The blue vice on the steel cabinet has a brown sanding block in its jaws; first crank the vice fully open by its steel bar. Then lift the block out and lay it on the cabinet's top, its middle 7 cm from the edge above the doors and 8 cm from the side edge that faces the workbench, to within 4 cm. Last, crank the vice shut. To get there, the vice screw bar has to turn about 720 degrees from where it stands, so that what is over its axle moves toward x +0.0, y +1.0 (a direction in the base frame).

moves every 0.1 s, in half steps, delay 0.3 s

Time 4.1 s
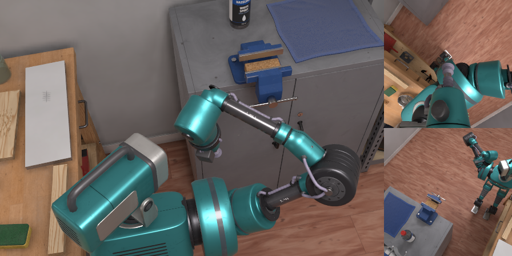C553 R503719398520595523593489466040e558693366

hold
R505502511504500502500
R515506528510498503500
R528512549517494504500
R538516570525492505500
R544518583529492507500
R547520587531492506500
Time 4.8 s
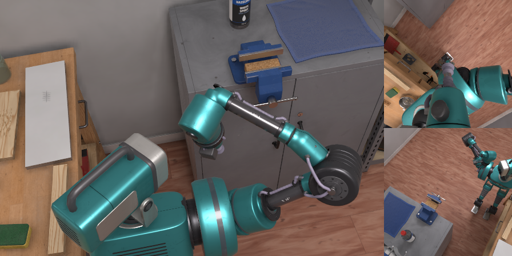C553 R506721404518594530594493467040e562697368

R549520587533492506500
R548518585533492506500
R546518585531492506500
R547520587531492506500
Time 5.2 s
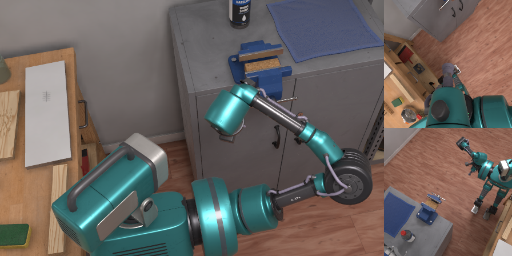C553 R516725423511585551596505472040e572712376

R547520587533492506500
R547518587533492506500e495652579
R545520587531492506500e480648567
R547524587531492506500e472632538
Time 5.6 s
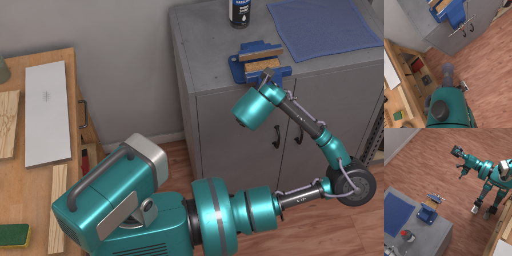C553 R526729442502571570597516481040e578738387

R546532583531492506500e466628516
R545544577531492506500
R540560568533492506500
R535576554533494508500
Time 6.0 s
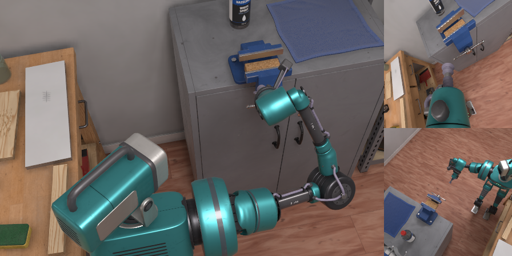C553 R537736463492551586597525494040e572767397

R526586535531494508500
R518592520531492506500
R511580509525494505500
R506560501517498504500
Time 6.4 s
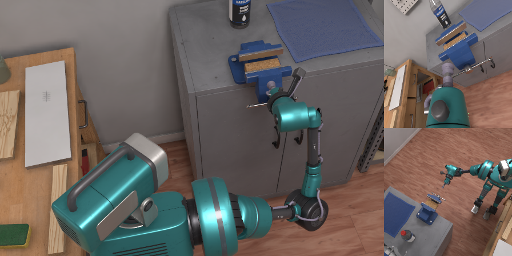C553 R544751473485531594595531505040e558795392

R502534498508500501500
R500512498
R500502500
hold
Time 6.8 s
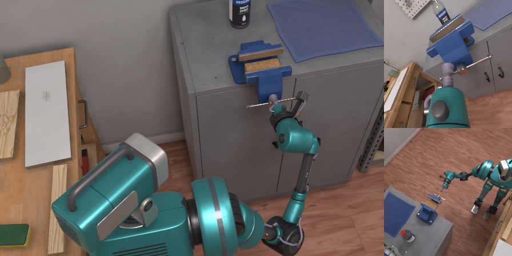C553 R545764473482518597594532511040e546808383

hold
R492502515
R480504537
R467510542
R458518535
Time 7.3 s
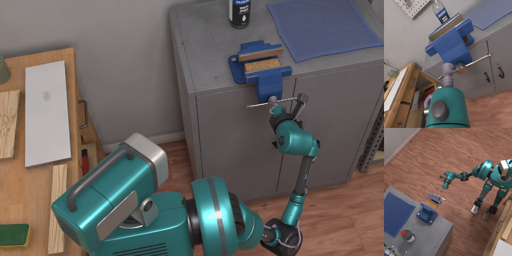C553 R545765475482518597594532511040e546808384

R456528519e469520508
R461538507
R470548500
R481556496
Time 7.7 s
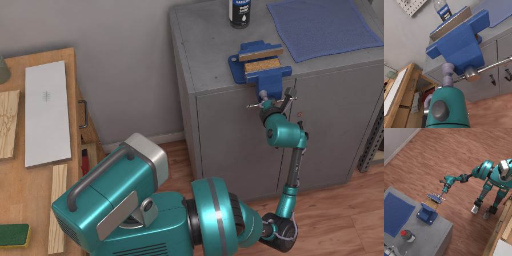C553 R536769482482518597594532511040e541810388

R502570500
R525588503500498500500
R556584510
R584564514e517492490
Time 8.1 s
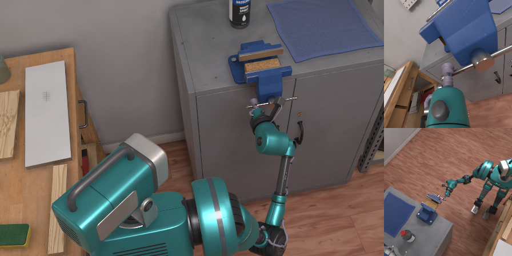C553 R532780482482518597594532512040e536814381

R599526517
R603488518
R586448516
R564416511
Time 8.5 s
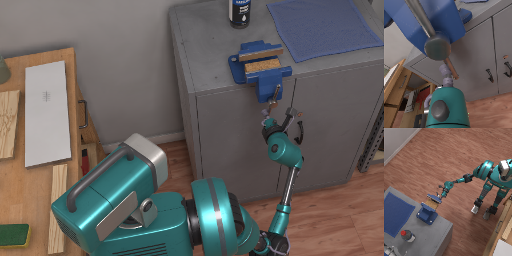C553 R550792484481518597594532512040e539813378

R527400503
R490394497e539464524
R450410490e522478518
R419432483e509490509
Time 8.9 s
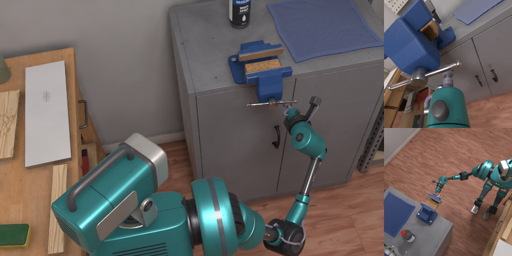C553 R560778486482518597594532512040e550805383

R403472479e490508499
R399510480
R416550484
R440580487
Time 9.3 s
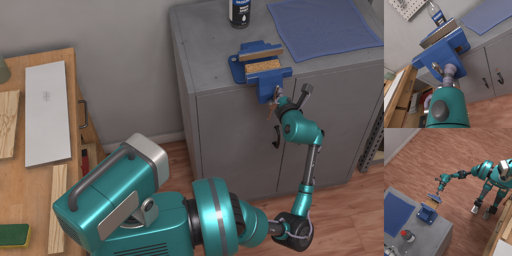C553 R545766483482517597594531512040e552803385

R477596495
R514602502
R553586508
R584564512
